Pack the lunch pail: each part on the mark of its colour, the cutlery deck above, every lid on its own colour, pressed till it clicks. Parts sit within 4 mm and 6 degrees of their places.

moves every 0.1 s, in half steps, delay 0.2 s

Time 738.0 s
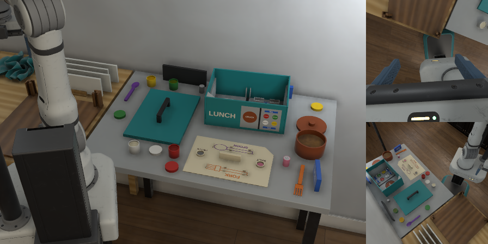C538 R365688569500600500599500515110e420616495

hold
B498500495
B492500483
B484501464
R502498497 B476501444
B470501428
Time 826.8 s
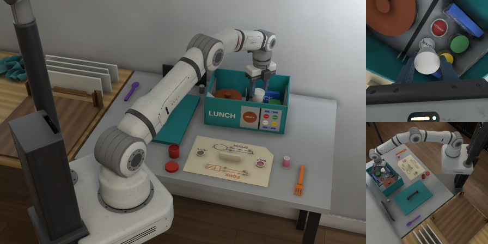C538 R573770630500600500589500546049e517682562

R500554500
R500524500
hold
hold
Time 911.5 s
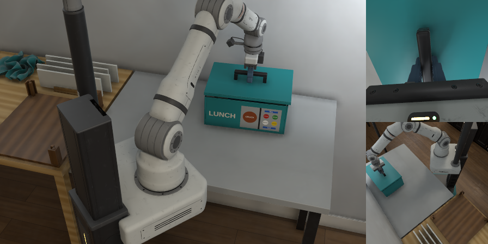C538 R565757640500600500522500598018e523652571

R499502504497500505500
R500504503
R500506500
R500506500
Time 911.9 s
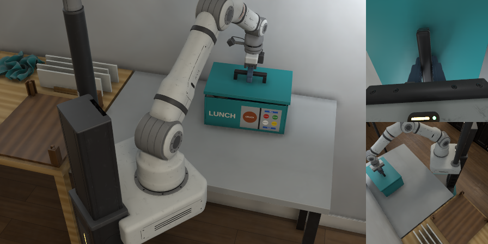C538 R565758640497600498522502598018e524654572

R497504498
R493500495
R492498494
R493498495
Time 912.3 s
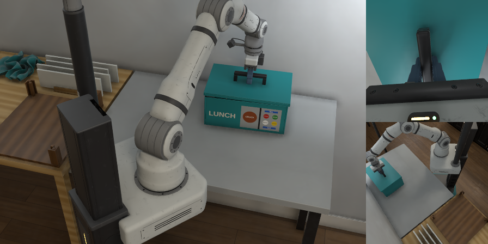C538 R565760640497600498522502598018e524655573

R495502497501500498500
R497504498501500498500
R497504498501500498500
R498506499501500498500
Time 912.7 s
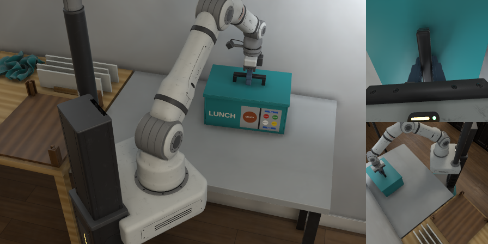C538 R564761640499600499521501598018e523654572

R500506500
hold
hold
hold
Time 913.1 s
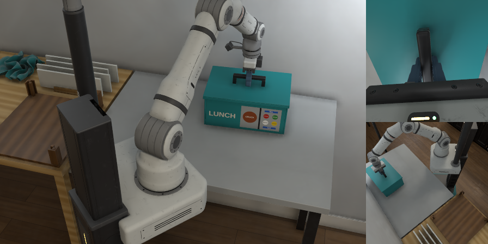C538 R564762640500600500521500598018e523654572

R498504499
R498512499
R498518499
R498524499
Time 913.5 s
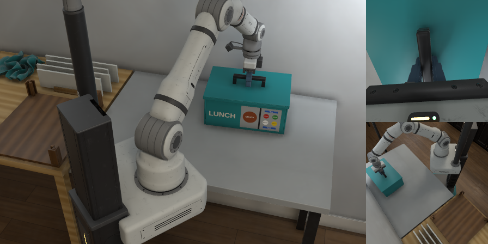C538 R564762640500600500521500598018e523654573

R498526499
hold
hold
R498512499
R498502499500500500512
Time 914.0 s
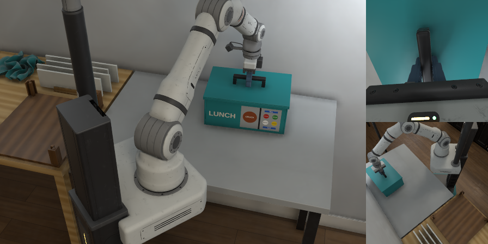C538 R564763640500600500521500598018e524655573

R498500499
hold
hold
hold
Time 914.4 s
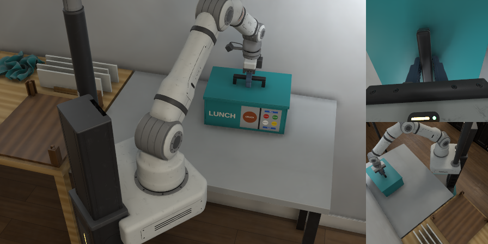C538 R564763640500600500521500598027e523654573

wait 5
R500500500
hold
hold
R500472500
R500444500
R500416497
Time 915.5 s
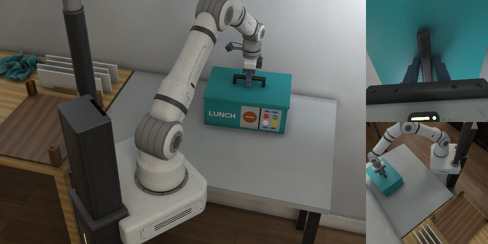C538 R564763640500600500521500598030e523654573

R494410488499500502521
R477410462
R456416430500500500530
R440428404
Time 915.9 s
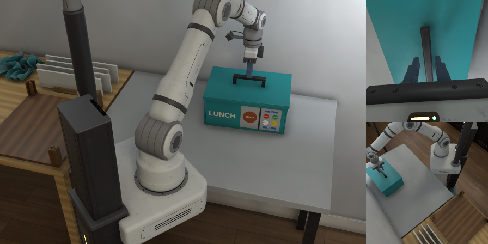C538 R564748639500600500521500598030e521648568

R435442397
R447472415
R463494440
R482504470
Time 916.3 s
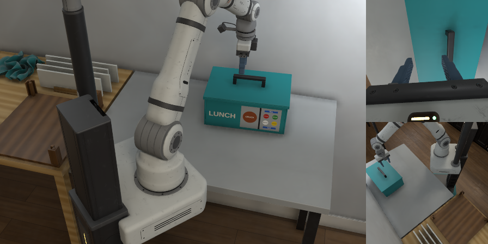C538 R553734622500600501521499598060e511632552

hold
hold
hold
hold
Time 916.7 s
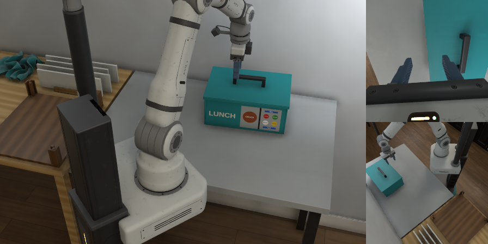C538 R549733614500600500521500598060e507627545

hold
hold
hold
hold
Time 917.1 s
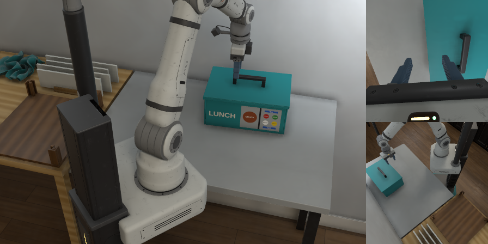C538 R549733614500600500521500598060e507627546

hold
hold
hold
hold
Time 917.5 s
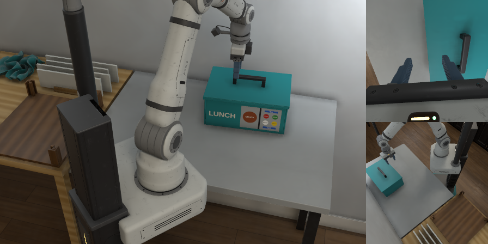C538 R549733614500600500521500598060e507627546

done
